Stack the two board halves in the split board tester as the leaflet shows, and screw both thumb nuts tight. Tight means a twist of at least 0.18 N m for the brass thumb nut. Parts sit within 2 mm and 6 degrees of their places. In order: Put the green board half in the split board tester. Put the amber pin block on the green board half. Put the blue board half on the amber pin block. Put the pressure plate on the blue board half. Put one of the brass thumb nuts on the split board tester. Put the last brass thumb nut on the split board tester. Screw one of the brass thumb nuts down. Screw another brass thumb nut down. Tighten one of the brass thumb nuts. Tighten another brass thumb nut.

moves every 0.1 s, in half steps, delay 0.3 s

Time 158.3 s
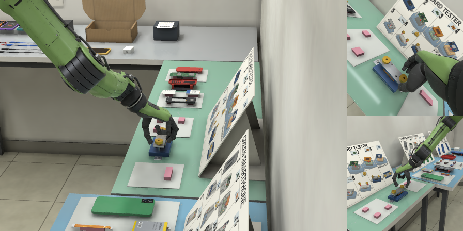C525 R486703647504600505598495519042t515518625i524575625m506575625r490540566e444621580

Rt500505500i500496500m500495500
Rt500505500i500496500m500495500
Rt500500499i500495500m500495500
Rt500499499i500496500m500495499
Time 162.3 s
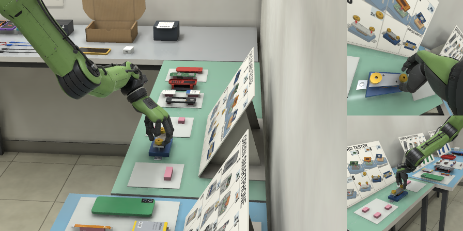C525 R484703648508600500579494439040t513519624i525574625m506574626r490541560e437633600

hold
Rr500500501
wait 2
R500490500498500499500
R499476502497500496500
R500476504499494497500
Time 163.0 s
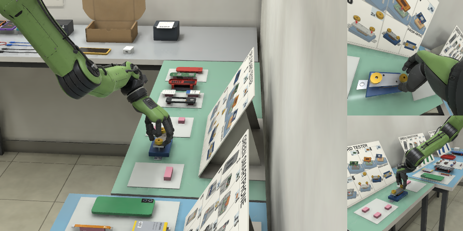C525 R484703648508600500579494439041t514519625i524575625m506575625r490540566e437633600

R501486507500488500500
R501496512501480503500
R501500516501474503500
R502500519501470503500
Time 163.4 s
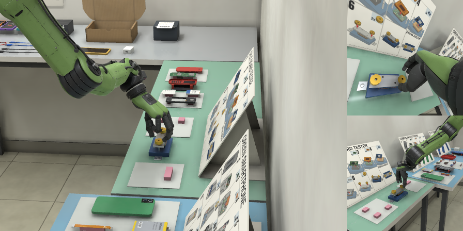C525 R484700648509600500580493441041t514519625i524575625m506575625r490540566e438632599

R503500521501468503500
R503500521501468503500
R503500521502470501500
R503498521502470501500
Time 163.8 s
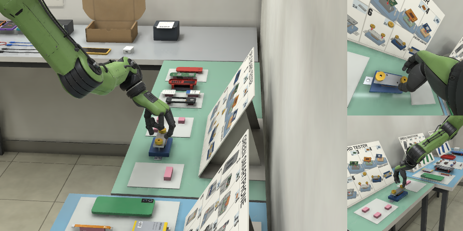C525 R484699651507600502590495456041t514519625i524575625m506575625r490540566e439631597

R501500521500470500500
R501500521500470500500
R501500521500470500500
R501500521501468498500
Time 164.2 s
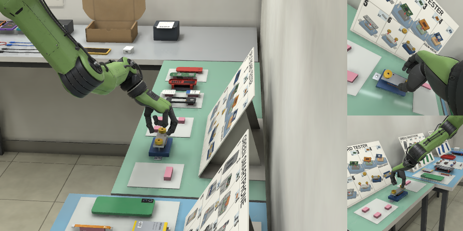C525 R485699655505600503597496475041t514519625i524575625m506575625r490540566e440630594

R501500521501470498500
R502500519501470498500
R502500519502470496500
R502500519502470496500
